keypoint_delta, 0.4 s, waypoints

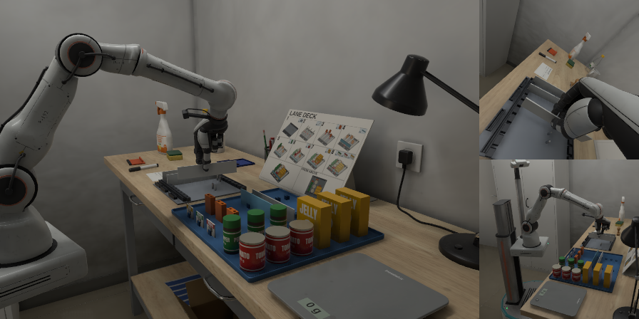R -128 327 1301, -2 100 4, -36 -5 93, 0, tips 22 55 176, 34 74 178, 9 75 178, -14 60 80, -31 60 72. Base. Camera 423, 0 23 97, 100 2 0

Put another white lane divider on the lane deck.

R481523517499499503495499501t502515495i498492497m499494497r500500500l501500500 B500500500
